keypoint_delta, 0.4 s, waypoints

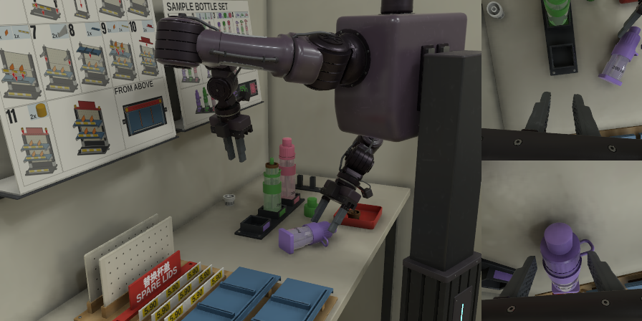R 221 582 1326, -52 80 -30, 50 0 -87, 66. L -21 379 1340, 15 97 18, 77 0 -64, 28. Base. Camera 632, -1 28 96, 100 3 0

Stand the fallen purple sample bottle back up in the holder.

R500520500500501500500501500 L500500500 B500500500
